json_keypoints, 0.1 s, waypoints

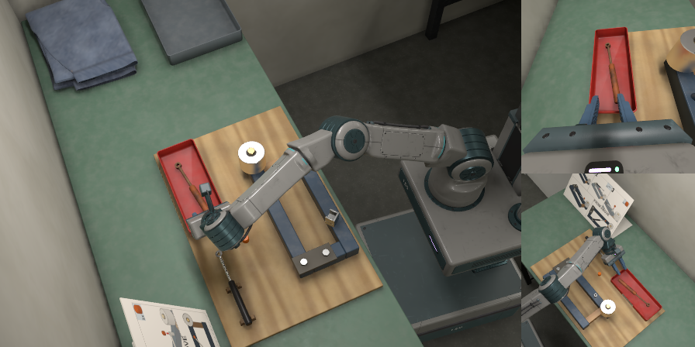R 755 -36 95, 17 -66 -73, -98 -21 -4, 33. Camera 720 734 1475, -8 -52 -85, -96 26 -7
{"arm": {"points": [734.4, 43.1, 183.1, 780.6, -30.5, 96.1, 728.7, -41.4, 94.0]}}

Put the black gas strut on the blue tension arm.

{"arm": {"points": [725.6, 123.0, 180.8, 771.5, 49.6, 93.0, 715.3, 40.0, 90.1]}}
